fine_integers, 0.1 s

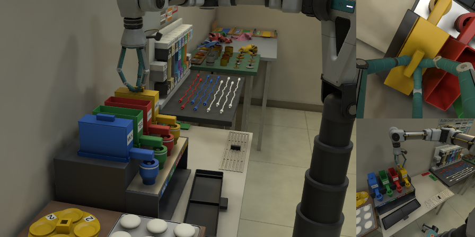R 632 -210 325, -4 -2 -100, 42 91 -4, 9, tips 0 -15 199, 5 7 198, -5 7 198. Base. Camera 765 1079 742, -20 -91 -37, -98 20 3
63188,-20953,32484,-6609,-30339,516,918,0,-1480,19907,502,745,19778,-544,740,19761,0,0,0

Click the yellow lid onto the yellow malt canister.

63230,-20983,32408,-6607,-30342,504,1485,0,-1841,19926,811,928,19799,-843,923,19783,-23,-4,1
